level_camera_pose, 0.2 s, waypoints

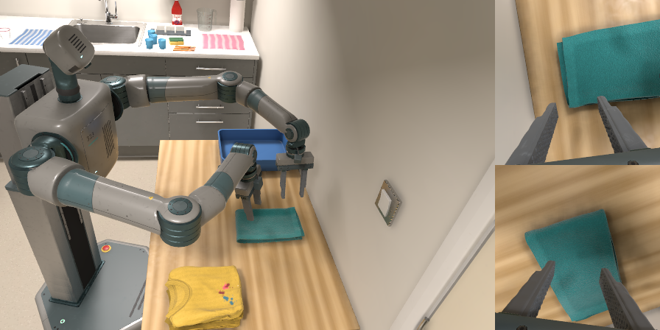R 101 916 942, 22 97 7, 35 -15 93, 68. L 246 902 1023, 8 99 -14, -99 7 -13, 60. Base. Camera 1798, 5 61 79, 100 -8 0
R525729485522597507535485593068 L561726506508599486401507487060 B500500500

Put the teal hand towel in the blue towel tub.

R523729489522597503521492597072
